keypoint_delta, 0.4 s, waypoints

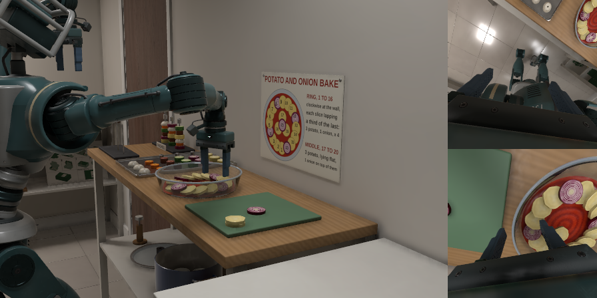R -26 335 1385, 1 100 0, -81 1 59, 66. L -503 31 1565, 0 100 0, 71 0 -70, 110. Base. Camera 420, 0 19 98, 100 0 0

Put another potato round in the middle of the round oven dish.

R531508354512501528485500472 L500500500 B500500500
